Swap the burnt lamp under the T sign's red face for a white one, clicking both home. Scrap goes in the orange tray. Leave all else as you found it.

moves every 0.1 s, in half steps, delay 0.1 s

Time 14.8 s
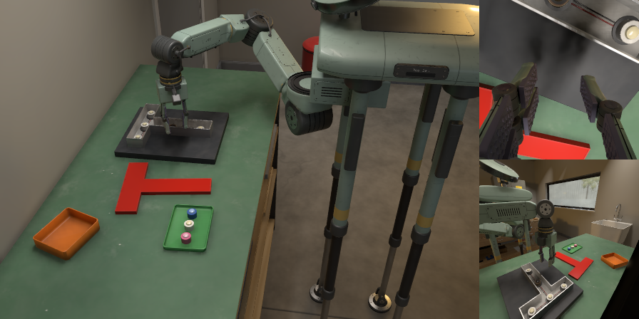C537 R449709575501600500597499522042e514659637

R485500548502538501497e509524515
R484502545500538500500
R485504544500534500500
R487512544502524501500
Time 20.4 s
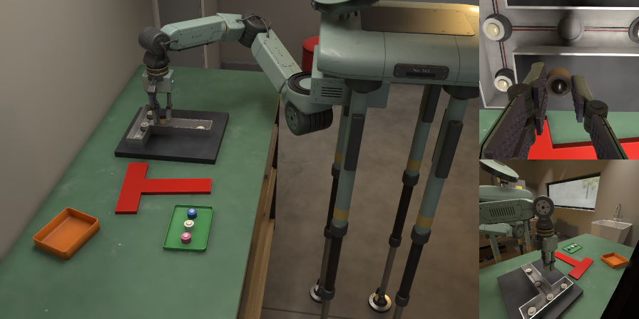C537 R436707576498600499599502486024e506660634

R451502399498500505500e418520453
R451502399497500507500e421528451
R452504397495500506500e428512441
R452502397495500506500
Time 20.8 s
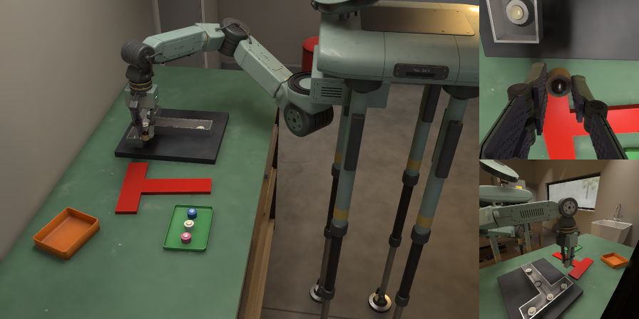C537 R426707554495600497599505486024e489662622

R451502399497500507500
R451502399498500505500
R451502399498500505500
R450502397497500507500
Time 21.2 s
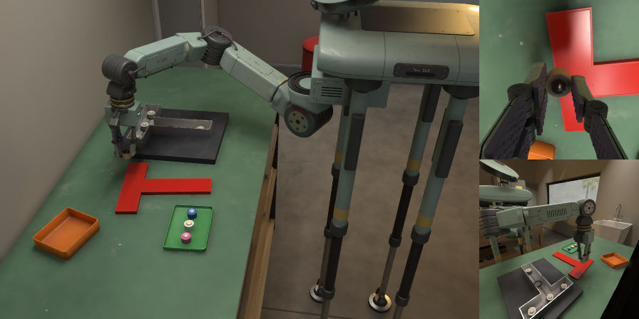C537 R415708532491600495599508486024e476662604

R452504402497500507500
R451502399497500507500
R449502398497500507500
R451502399497500507500
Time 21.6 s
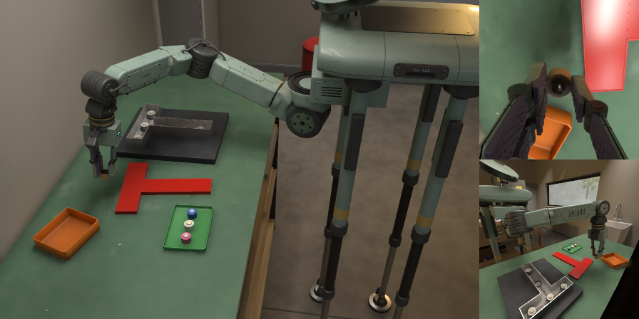C537 R405708510488599493598511486024e468663584

R449502398497500507500
R449502398497500507500
R451502404497500507500
R459502420
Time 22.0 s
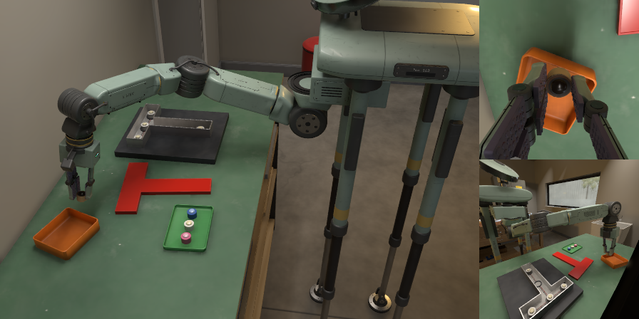C537 R395709489484598491598514486024e464666560

R470502440498500505500
R483500470
R493500492
hold
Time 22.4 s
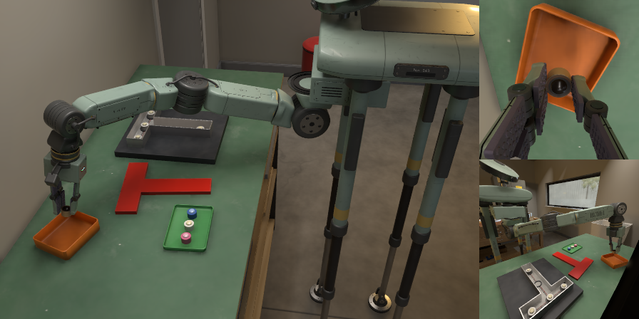C537 R391709480482598490598517485024e465668549

R499500502
R500502500
R500518500
R499536502
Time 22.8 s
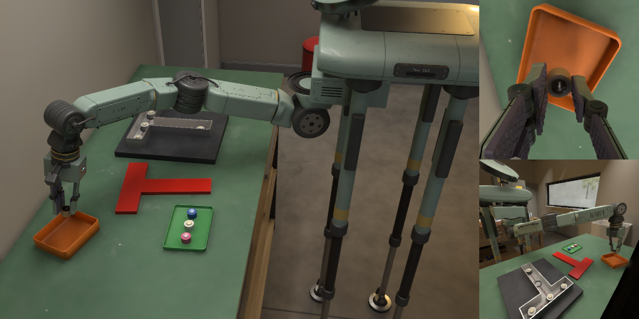C537 R391710480482598490598517486024e464669549

R499552502
R499556502
R499554502
R500544500
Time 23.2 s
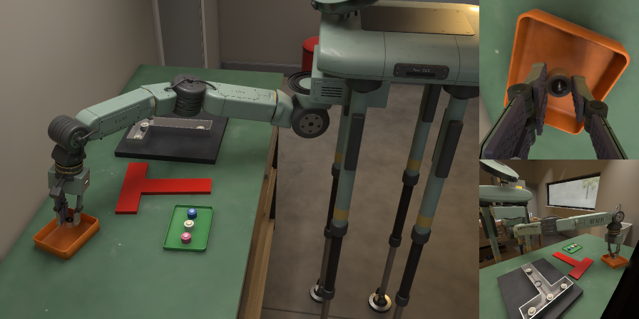C537 R391722481482598490598517486024e462674553

R500528500
R499516502500500500516
hold
hold
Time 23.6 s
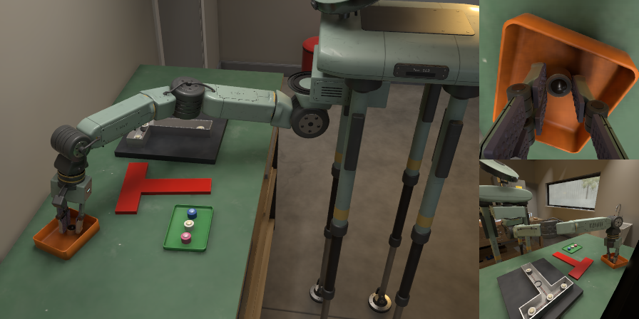C537 R391726481482598490598517486030e462675554

hold
hold
hold
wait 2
R503474499
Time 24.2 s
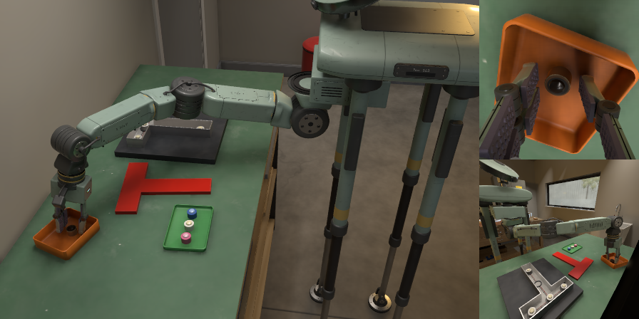C537 R391726481482598490598517486040e462675554

R509448500
R539442500501500498500
R572456500502500495500
R592478500503500493500
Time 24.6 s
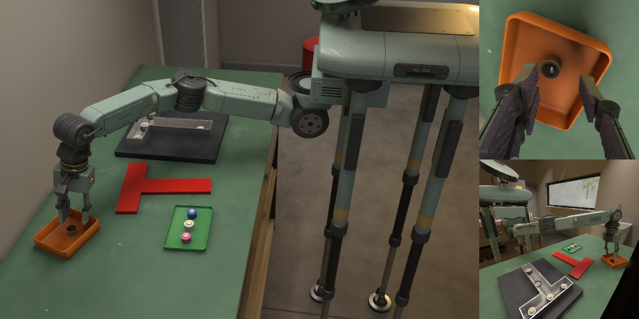C537 R399716481483598491598515486040e463669557

R606494499504500491500
R610504499504500491500
R612506500504500491503
R610504499505500489500
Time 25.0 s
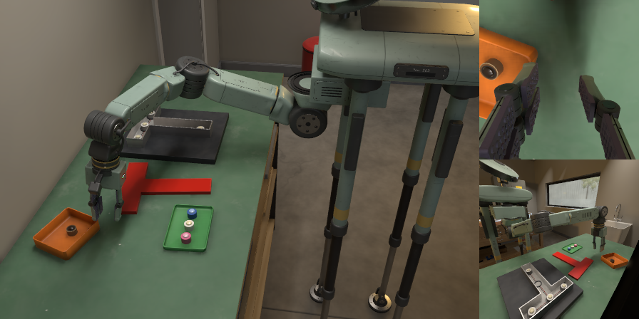C537 R422715481488599494598511486041e465665567

R607504500505500489500
R612504500505500489500
R612504500505500489500e497512512
R608504498504500491500e493520506
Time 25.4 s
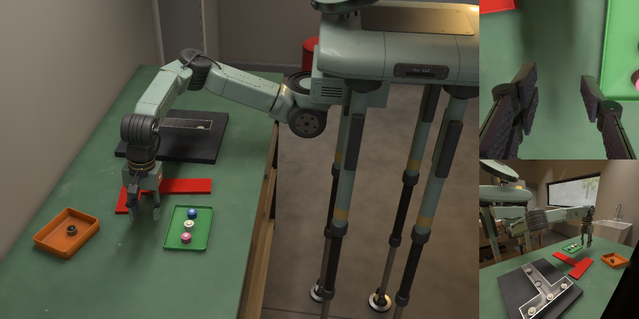C537 R445716481494600497599505486043e465663571

R601504499504500491500e497508501
R588504500504500491500
R562502499
R535502500
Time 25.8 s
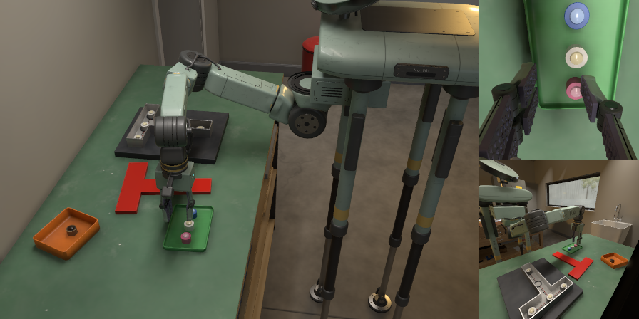C537 R463716481499600500599501486043e465663571

R511500500502500496500
hold
hold
R504520511500500500495
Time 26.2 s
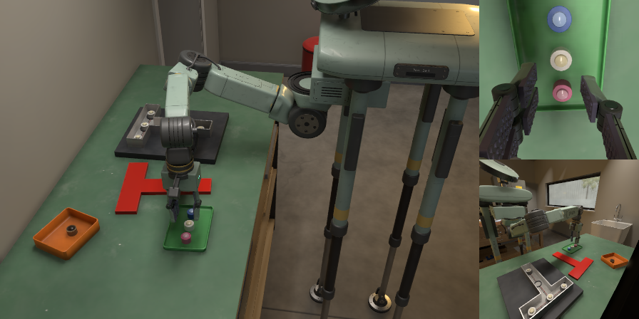C537 R465716481500600500599500486043e465663571

R508538521
R505544518
R501538507
R500526500
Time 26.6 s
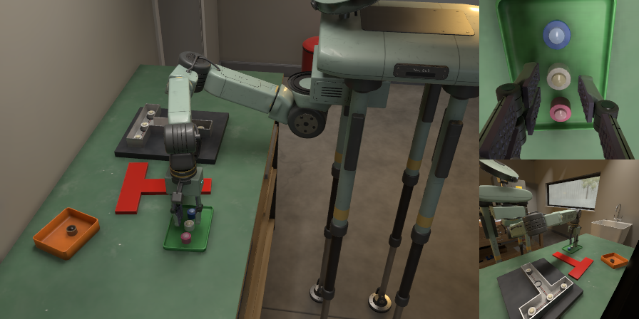C537 R466724484500600500599500486038e465667574

R500516500
R500508500
hold
hold
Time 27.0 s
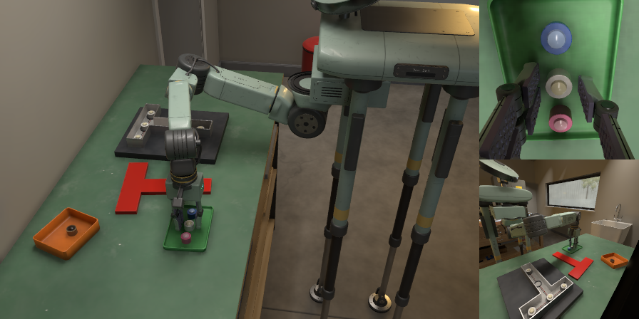C537 R466727484500600500599500486038e464668574

R500498500500500500474
hold
hold
hold
hold
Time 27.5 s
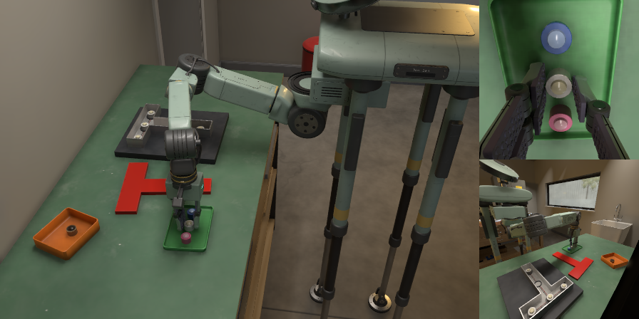C537 R466726484500600500599500486025e464668574

hold
hold
hold
hold
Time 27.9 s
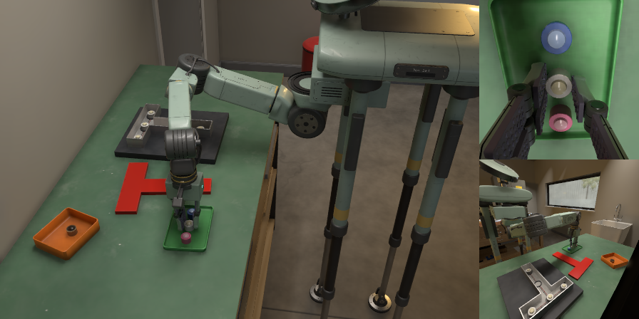C537 R466726484500600500599500486024e464668574

hold
R500474500
R499444502
R498424514
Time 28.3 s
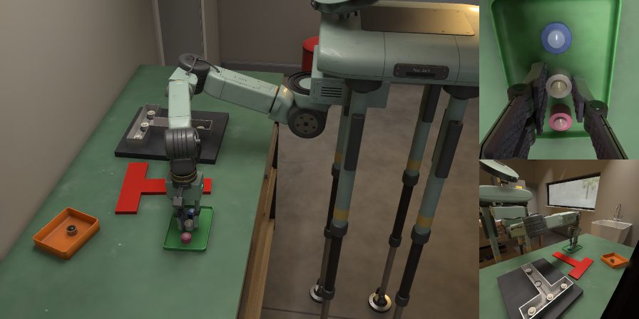C537 R466723484500600500599500486024e465665574

R494418532
R487440562
R483468587
R479490600
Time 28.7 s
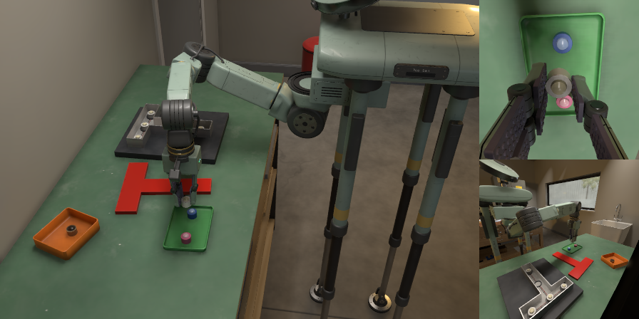C537 R464708494499600500599501486024e469660586

R478498602
R479500605
R480500603
R478502602
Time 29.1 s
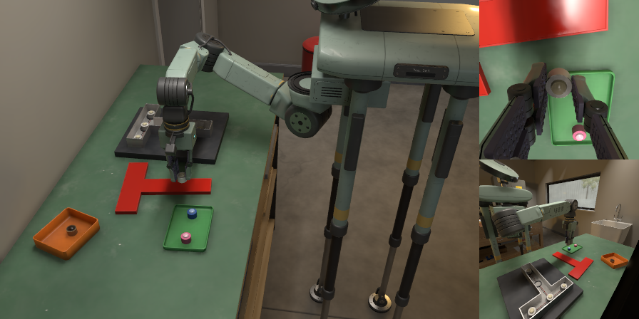C537 R459707516500600500599500486024e476664606

R479502605e541530580
R481500601e546524573
R478500602e563496570
R478500602e568490563
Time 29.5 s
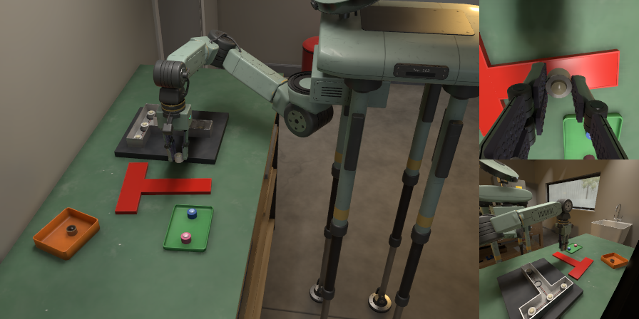C537 R455708538500600499599500486024e487668622

R478500604
R478500602e562502552
R478500602e567488545
R479500605e563496541
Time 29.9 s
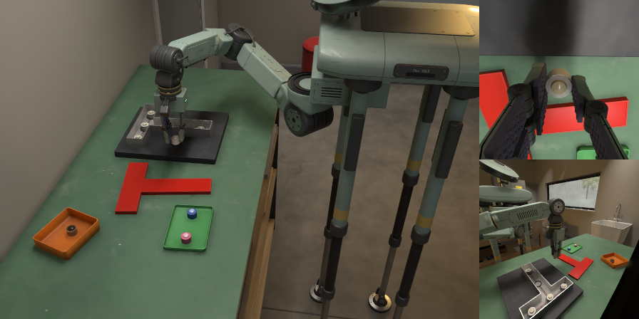C537 R450708561500600500599500486024e502667634

R481500601
R480504598e551500527
R480508594e552488521
R484516574e537498516
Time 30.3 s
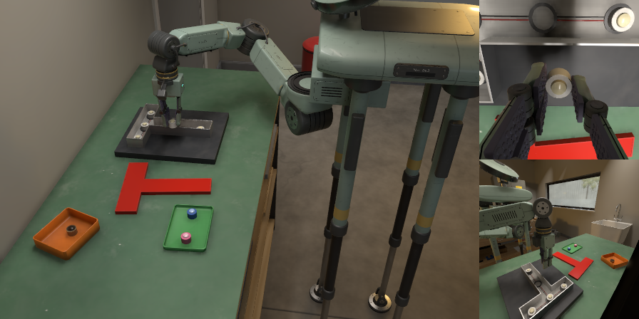C537 R445708583500600500599500486024e513667641

R491524551e520512513
R495520526
hold
hold
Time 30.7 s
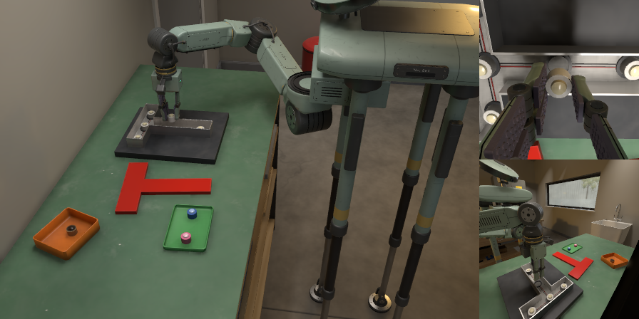C537 R444712592500600500599500486024e516669643

hold
R500500500
R500504500
R500510500
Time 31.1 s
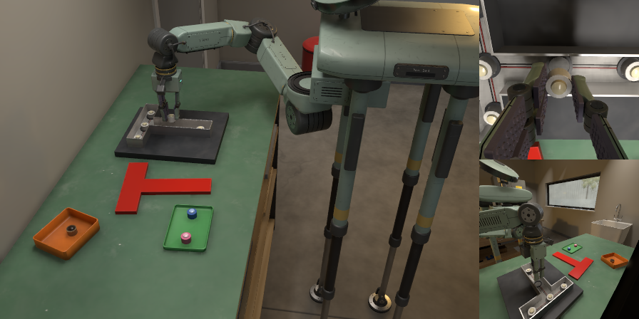C537 R444712592500600500599500486024e516669643

R500512500
R501512498
R501512498
R500512500
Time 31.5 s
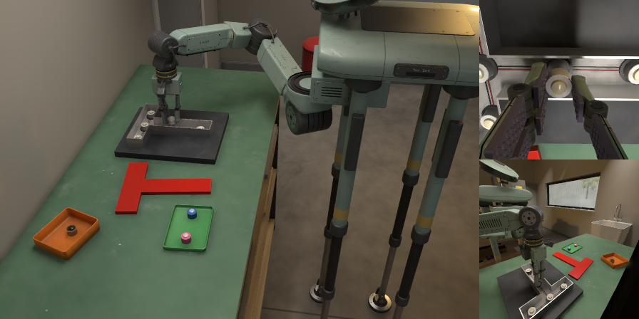C537 R444715592500600500599500486024e516671643

R500512500
R500512500
R500512500
R500512500
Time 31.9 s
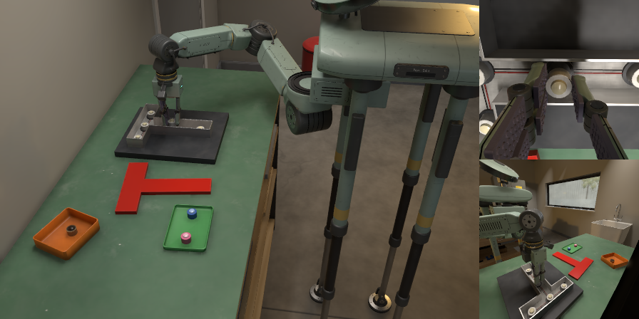C537 R444717592500600500599500486024e516672643

R500510500
R500510500
R500512500
R500512500
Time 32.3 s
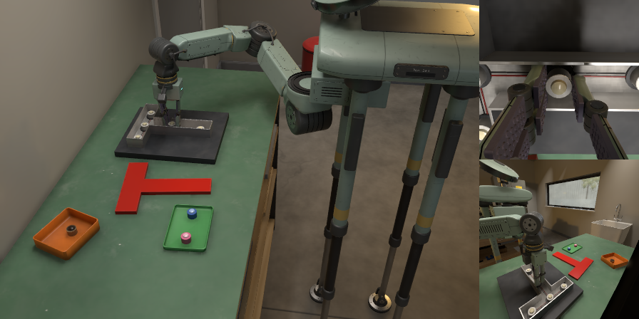C537 R444720592500600500599500486024e516673644

R500512500
R500510500
R500508500
hold
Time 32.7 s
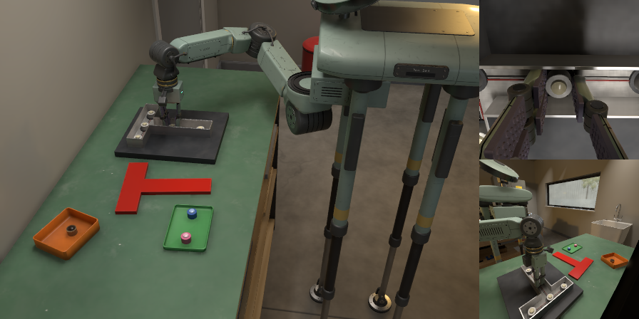C537 R444722592500600500599500486024e516674644

hold
R500512500
R500522500
R500530500
R500538500
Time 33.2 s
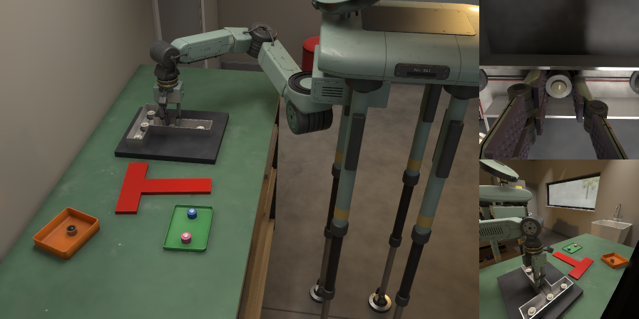C537 R444722592499600501599501486024e516674644

R498538499
R498536499
R498524499
R498514499
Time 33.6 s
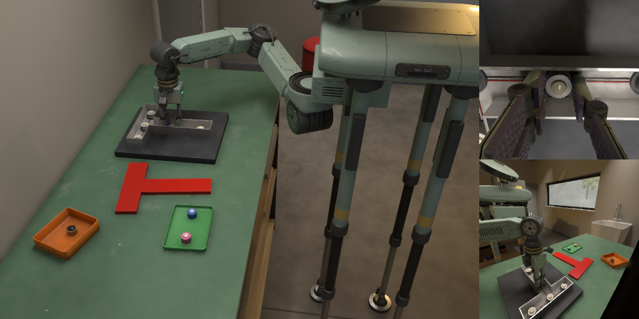C537 R444722592500600500599500486024e516674644

R498510499
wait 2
R499504497
R499500497
R499498497
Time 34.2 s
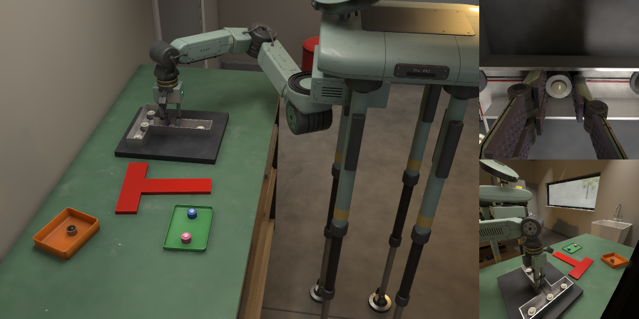C537 R444722592500600500599500486024e516674644

hold
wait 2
R498500499498500499512
hold
hold
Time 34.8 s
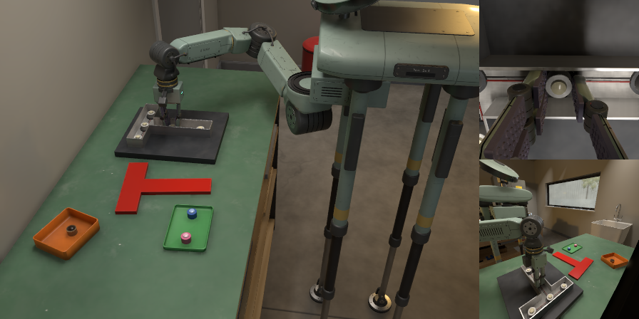C537 R443722592500600500599500486027e516674644

hold
R501500498
R501496498
R501490498
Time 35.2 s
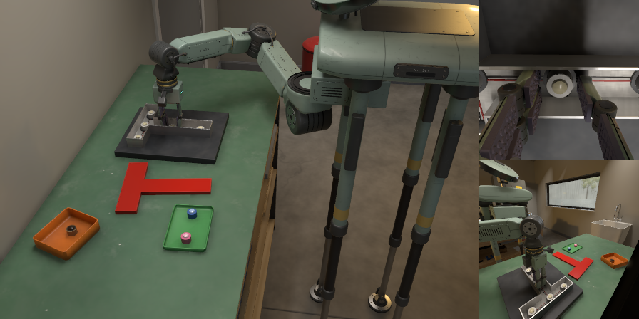C537 R443722592500600500599500486036e516674644

R500478500
R500466500
R500458500
R500454496500498500503
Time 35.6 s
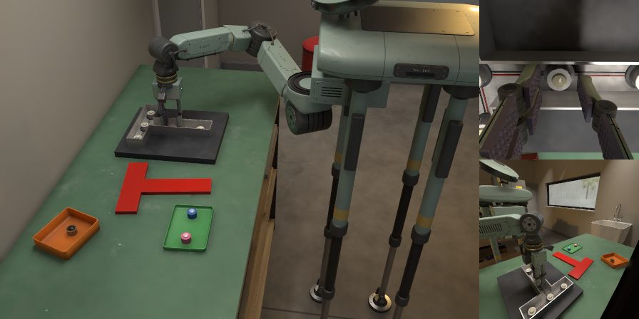C537 R444716592500600500599500486036e516671643

R498460479500490500500
R497474462500482500506
R498488455500472500500
R497496457500464500504
